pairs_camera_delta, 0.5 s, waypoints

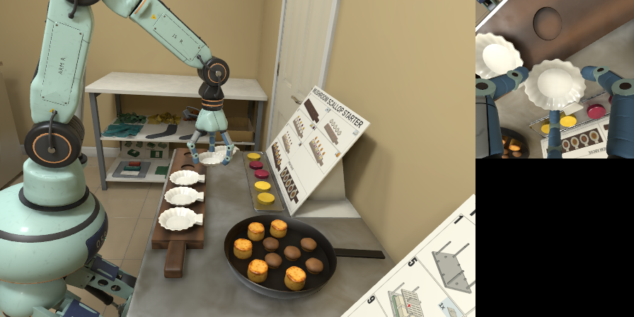R -80 -6 926, -6 91 41, 85 -17 50, 81, tips 0 -48 147, 42 24 147, -42 24 147. Base. Camera 466, 7 -91 -42

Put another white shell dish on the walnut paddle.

position x=-32 y=-10 z=+5 rotation rx=-0.1 ry=+3.3 rz=+2.1 grip=-15 thumb thumb_x=+0 thumb_y=+5 thumb_z=+0 index index_x=-6 index_y=-3 index_z=-1 middle middle_x=+6 middle_y=-4 middle_z=-1 | base forward=-1 left=+0 turn_left=+0.0
